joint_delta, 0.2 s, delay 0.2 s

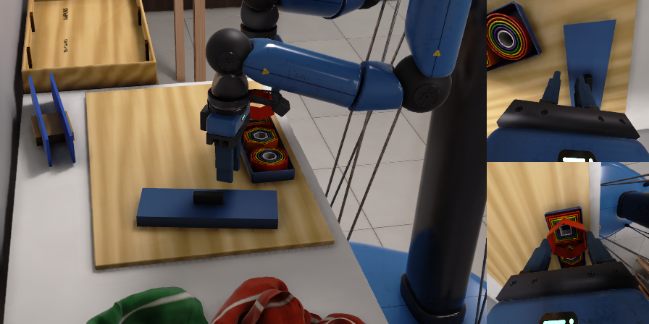R joints -33 -13 122 -1 -109 -57, 306 -69 820, 1 -1 -100, -100 -1 -1, 67. L joints -10 -4 110 0 -106 -17, 402 158 801, 0 0 -100, 46 89 0, 30. Torso joints 673. Base. Camera 611 1307 1550, -17 -83 -53, -98 19 2

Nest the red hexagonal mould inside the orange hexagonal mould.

R411564431507504596498 L558549447496507581500 B500500500
